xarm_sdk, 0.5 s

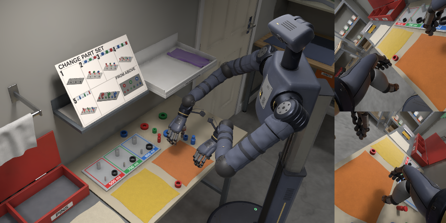R 484 -128 117, -1 0 -100, 54 84 0, 61, tips 15 8 124, 21 85 126, 4 85 126, -12 85 122, -27 87 110. L 356 27 128, 1 1 -100, -84 -54 -1, 61, tips 15 -9 125, 21 -85 125, 4 -85 125, -13 -86 122, -28 -87 109. Base. Camera 536 1306 1431, 1 -79 -62, -100 -4 4
right.set_servo_cartesian([483.6, -127.8, 117.1, -180.0, -0.4, 147.7])
right.set_gripper_position(543)
right.move_thumb(14.6, 8.5, 124.5)
right.move_index(20.9, 84.7, 125.5)
right.move_middle(3.9, 84.9, 125.5)
right.move_ring(-12.4, 85.2, 121.7)
right.move_little(-27.3, 87.2, 109.6)
left.set_servo_cartesian([356.4, 27.2, 128.4, -179.5, 0.2, -57.1])
left.set_gripper_position(541)
left.move_thumb(15.0, -8.5, 124.8)
left.move_index(21.0, -84.6, 125.1)
left.move_middle(4.2, -84.6, 125.4)
left.move_ring(-12.6, -85.9, 121.7)
left.move_little(-27.5, -87.4, 109.0)
base.move(0.0, 0.0, 0.0)

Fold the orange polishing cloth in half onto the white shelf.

right.set_servo_cartesian([527.5, -138.0, 40.1, -180.9, 0.2, 146.7])
right.move_thumb(14.6, 8.6, 124.5)
right.move_index(20.8, 83.9, 125.6)
right.move_middle(3.9, 84.3, 125.6)
right.move_ring(-12.4, 85.3, 121.7)
right.move_little(-27.2, 87.2, 109.6)
left.set_servo_cartesian([370.5, -6.2, 40.9, -179.2, -0.1, -45.5])
left.set_gripper_position(543)
left.move_thumb(15.1, -8.7, 124.9)
left.move_index(21.0, -84.4, 125.6)
left.move_middle(4.2, -84.8, 125.5)
left.move_ring(-12.7, -85.7, 121.7)
left.move_little(-27.5, -88.0, 109.1)
base.move(-0.1, 0.0, 0.0)
